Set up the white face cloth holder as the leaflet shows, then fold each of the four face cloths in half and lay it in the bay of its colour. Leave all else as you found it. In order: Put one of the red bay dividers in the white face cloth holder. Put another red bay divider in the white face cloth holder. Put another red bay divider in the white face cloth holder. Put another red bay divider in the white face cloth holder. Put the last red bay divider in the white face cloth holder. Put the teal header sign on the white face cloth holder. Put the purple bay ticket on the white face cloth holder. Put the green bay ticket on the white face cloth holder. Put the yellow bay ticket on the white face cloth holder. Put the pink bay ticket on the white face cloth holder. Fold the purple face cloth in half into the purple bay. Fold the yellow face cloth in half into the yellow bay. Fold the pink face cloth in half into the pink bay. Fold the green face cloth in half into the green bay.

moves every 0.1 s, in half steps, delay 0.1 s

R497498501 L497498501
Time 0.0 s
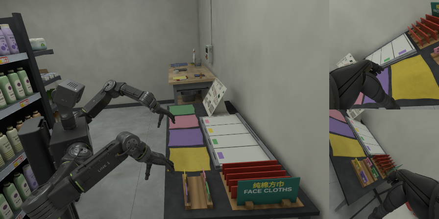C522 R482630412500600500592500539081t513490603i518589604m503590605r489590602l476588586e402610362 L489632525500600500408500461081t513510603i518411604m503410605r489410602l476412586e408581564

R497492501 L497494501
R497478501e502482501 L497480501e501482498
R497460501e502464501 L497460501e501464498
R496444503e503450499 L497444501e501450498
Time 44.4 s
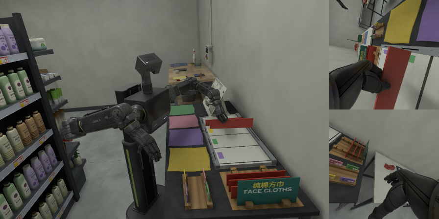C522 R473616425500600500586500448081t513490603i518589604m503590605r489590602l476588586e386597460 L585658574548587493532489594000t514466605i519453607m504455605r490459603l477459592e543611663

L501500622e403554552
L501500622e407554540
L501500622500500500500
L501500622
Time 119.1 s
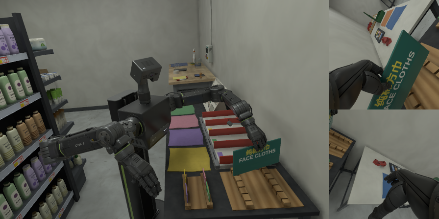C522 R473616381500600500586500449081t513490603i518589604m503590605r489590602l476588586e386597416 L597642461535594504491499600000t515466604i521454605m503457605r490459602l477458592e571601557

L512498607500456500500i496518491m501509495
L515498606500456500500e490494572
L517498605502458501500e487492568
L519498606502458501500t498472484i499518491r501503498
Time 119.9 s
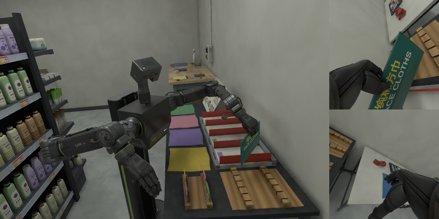C522 R473616381500600500586500449081t513490603i518589604m503590605r489590602l476588586e386597416 L602642495529594519447499585000t514466604i517453605m503457605r490460601l477458592e568600581

L530500608502458501500e475502562
L530498608500458500500e473494558
L533498610500460500500t497472485e470494559
L534498612500462500500e469500556
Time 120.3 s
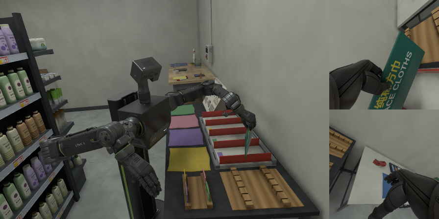C522 R473616381500600500586500449081t513490603i518589604m503590605r489590602l476588586e386597416 L606642512523594526428499570000t514466604i517453605m503457605r490460601l477458592e564601591

L538498614502464501500e468504553
L542498614502464501500
L546498615502466501500
L549498614501466498500
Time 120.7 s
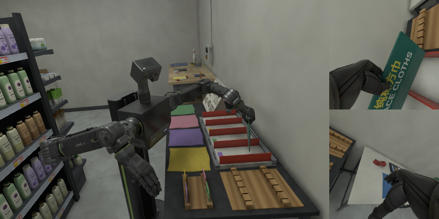C522 R473616381500600500586500449081t513490603i518589604m503590605r489590602l476588586e386597415 L612642530517594530415498553000t514466604i517453605m503457605r490460601l477458592e558601600

L551498615501466498500
L553500616501466498500
L555500615500468500500
L556500613500474500500
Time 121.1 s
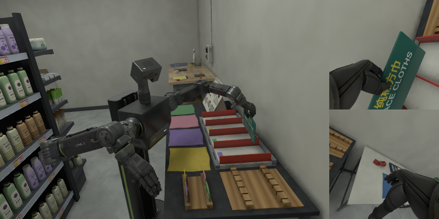C522 R474616381500600500586500449081t513490603i518589604m503590605r489590602l476588586e386597415 L620642548511594533407498536000t514466604i517453605m503457605r490460601l477458592e554604607

L558500610
L559504608501492498500t496472484m502510495r500501500e482504520
L559506604
L553508591m500509495
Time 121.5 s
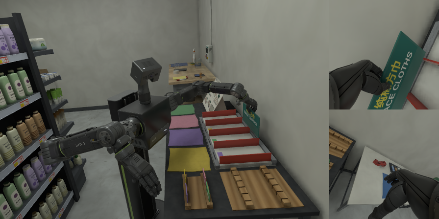C522 R474616381500600500586500449081t513490603i518589604m503590605r489590602l476588586e386597415 L630643566507594534403498526000t514466604i517453605m504457605r490459601l477458592e551606611

L541506571m497506497r501503499
L526504544
Lm501510494r501505498
hold
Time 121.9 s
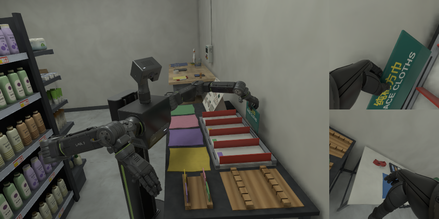C522 R474616382500600500586500449081t513490603i518589604m503590605r489590602l476588586e386597416 L637644578507594534403498525000t512466604i517454605m503456606r490458603l477458592e550606612

hold
Li499516492m499508496
hold
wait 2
L498498499t499472485m499509495
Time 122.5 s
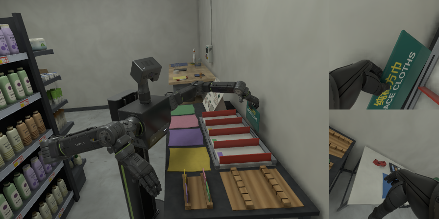C522 R474616381500600500586500449081t513490603i518589604m503590605r489590602l476588586e386597416 L638644579508594534403498525000t512467604i518454605m505456605r489458603l477458592e550606612

hold
L496498498
Lm501510495
hold
hold
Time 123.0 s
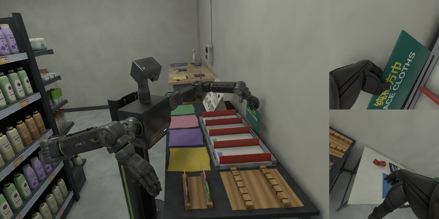C522 R474616381500600500586500449081t513490603i518589604m503590605r489590602l476588586e386597416 L638644579508594534403499525000t512467604i518454605m504456605r489458603l477458592e550606612

L500502500500498500500
L501506498501494498500m498509495r501505497
L501514498501492498500
L499520497501492498500
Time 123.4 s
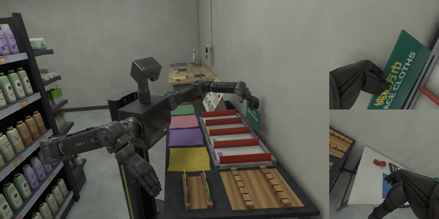C522 R474616381500600500586500449081t513490603i518589604m503590605r489590602l476588586e386597416 L638645579507594535403499524000t512467604i518454605m505456605r489458602l477458592e550606612

L498528499t499472485m501510494r501504498
L498534499
L497538501
L498540499
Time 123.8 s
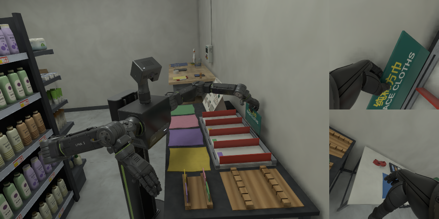C522 R474616381500600500586500449081t513490603i518589604m503590605r489590602l476588586e386597416 L638649579507593535402499521000t512467604i518454605m503456605r490459602l477458592e550607611

L497536501
L497528501
L497518501
hold
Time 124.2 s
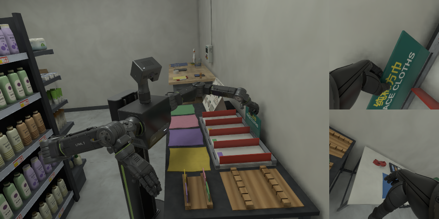C522 R474616381500600500586500449081t513490603i518589604m503590605r489590602l476588586e386597416 L638655579507593535402499521000t512467604i518454605m503456605r490459602l477458592e551608611

hold
hold
hold
L499498502497502501500
L499498502496502503500
